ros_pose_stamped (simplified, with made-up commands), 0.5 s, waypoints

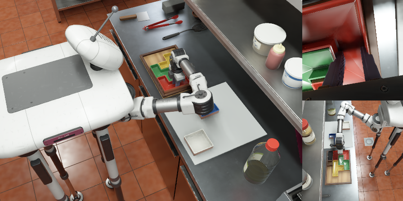R 610 177 36, -1 0 -100, -1 -100 0, 28. Base. Camera 41 -814 1352, 24 56 -79, 92 -40 -1
pose: {position: {x: 0.6096, y: 0.1769, z: 0.0355}, orientation: {x: 1.000, y: -0.006, z: -0.004, w: 0.001}}
gripper: {position: 0.0275}
base: {forward: 0.0000, left: 0.0000, turn_left: 0.000}

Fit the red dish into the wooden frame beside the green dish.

pose: {position: {x: 0.6100, y: 0.1762, z: 0.0284}, orientation: {x: 1.000, y: -0.007, z: -0.001, w: -0.001}}
gripper: {position: 0.0175}
